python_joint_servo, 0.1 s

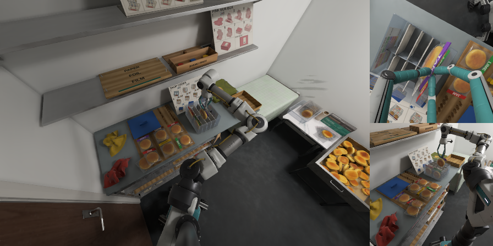R joints 70 131 -61 106 106 -98 -69, 108 -734 291, -1 0 -100, 67 74 -1, 6, tips 0 -7 200, 9 6 200, -8 6 200. Torso joints 391. Base. Head -68 56. Camera 13 -79 1053, 21 -51 -84, -93 -37 0
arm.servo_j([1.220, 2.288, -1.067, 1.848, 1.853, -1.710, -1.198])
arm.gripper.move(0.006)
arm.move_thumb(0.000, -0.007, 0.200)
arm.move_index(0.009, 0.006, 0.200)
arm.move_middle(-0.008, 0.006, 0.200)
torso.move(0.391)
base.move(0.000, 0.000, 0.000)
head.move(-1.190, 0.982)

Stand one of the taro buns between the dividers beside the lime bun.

arm.servo_j([1.241, 2.295, -1.147, 1.882, 1.827, -1.647, -1.199])
arm.gripper.move(0.000)
arm.move_thumb(0.000, -0.003, 0.198)
arm.move_index(0.007, 0.005, 0.199)
arm.move_middle(-0.007, 0.004, 0.199)
head.move(-1.188, 0.982)
